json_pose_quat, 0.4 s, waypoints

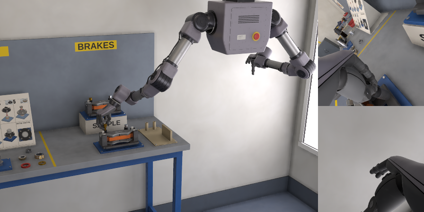R 419 -399 1178, 42 -11 -90, 87 -22 43, 96, tips 15 -12 123, 26 105 124, 5 106 125, -16 106 122, -40 102 103. L 276 660 949, -14 3 -99, -17 -99 0, 0, tips 16 -43 122, 21 -52 124, 5 -52 123, -12 -43 56, -28 -40 50. Base. Camera -1845 1240 1783, 87 -38 -31, -39 -92 1
{"right": {"position": [0.419, -0.399, 1.178], "rotation": [0.176, 0.770, 0.598, 0.136], "gripper": 0.096, "thumb": [0.015, -0.012, 0.123], "index": [0.026, 0.105, 0.124], "middle": [0.005, 0.106, 0.125], "ring": [-0.016, 0.106, 0.122], "little": [-0.040, 0.102, 0.103]}, "left": {"position": [0.276, 0.660, 0.949], "rotation": [0.008, -0.994, 0.084, 0.069], "gripper": 0.000, "thumb": [0.016, -0.043, 0.122], "index": [0.021, -0.052, 0.124], "middle": [0.005, -0.052, 0.123], "ring": [-0.012, -0.043, 0.056], "little": [-0.028, -0.040, 0.050]}, "base": [0.000, 0.000, 0.000]}

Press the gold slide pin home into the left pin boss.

{"right": {"position": [0.418, -0.400, 1.178], "rotation": [0.176, 0.770, 0.598, 0.135]}, "left": {"position": [0.270, 0.658, 0.948], "rotation": [0.007, -0.994, 0.082, 0.072], "gripper": 0.018, "thumb": [0.015, -0.027, 0.124], "index": [0.022, -0.065, 0.125], "middle": [0.005, -0.066, 0.125], "ring": [-0.012, -0.042, 0.064], "little": [-0.027, -0.038, 0.058]}}
